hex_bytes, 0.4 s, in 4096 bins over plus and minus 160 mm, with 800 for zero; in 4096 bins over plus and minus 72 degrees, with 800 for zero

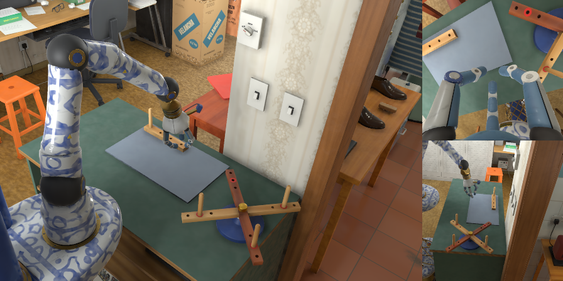R -38 876 1104, 19 96 22, 0 22 -98, 27, tips 0 -21 146, 19 11 146, -19 11 147. Base. Camera 1114, 5 61 79, 100 -8 0

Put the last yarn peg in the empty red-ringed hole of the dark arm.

6083A68F48477DA6B8CF5800800800800800800800800800800800800
